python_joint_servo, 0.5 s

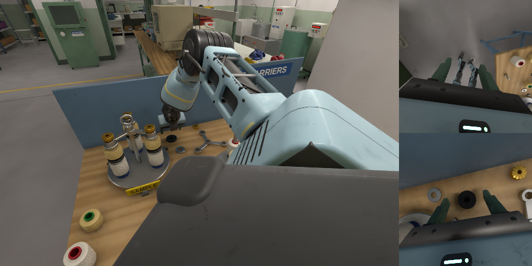R joints -42 138 -9 74 -58 11 55, 533 -654 63, 35 -34 -87, -70 -72 0, 78. L joints 125 56 -81 120 -73 104 -96, 397 253 317, 0 1 -100, 31 -95 -1, 64. Torso joints 451. Base. Head -66 38. Camera 122 -78 579, 32 -72 -61, -91 -41 0
right.servo_j([-0.735, 2.417, -0.151, 1.292, -1.007, 0.194, 0.963])
right.gripper.move(0.078)
left.servo_j([2.186, 0.978, -1.416, 2.087, -1.272, 1.814, -1.673])
left.gripper.move(0.064)
torso.move(0.451)
base.move(0.000, 0.000, 0.000)
head.move(-1.149, 0.660)

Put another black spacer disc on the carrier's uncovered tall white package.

right.servo_j([-0.887, 2.424, -0.096, 1.206, -0.985, 0.147, 0.976])
